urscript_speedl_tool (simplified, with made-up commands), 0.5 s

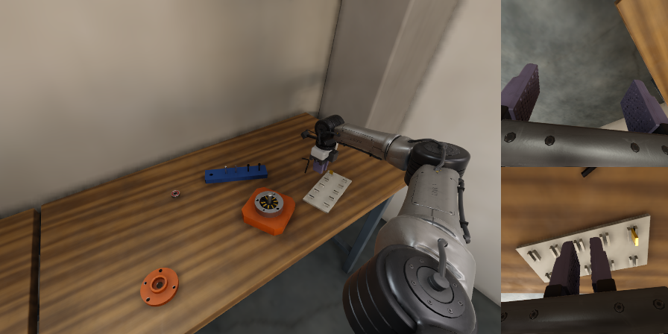R 263 582 686, 0 100 0, 72 0 70, 16. L -366 359 -72, 0 100 0, 26 0 97, 94. Base. Head -75 40. Camera 1517, 0 65 76, 100 0 0

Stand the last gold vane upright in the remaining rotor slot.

right: speedl(in_tool([-0.026, 0.111, 0.024, 0.01, 0.01, -0.16]), a=5)
right: rq_move(212)
left: speedl(in_tool([0.000, 0.000, 0.000, 0.00, 0.00, 0.00]), a=5)
left: rq_move(0)
set_base([0.000, 0.000, 0.000])
set_head([0.00, 0.00])
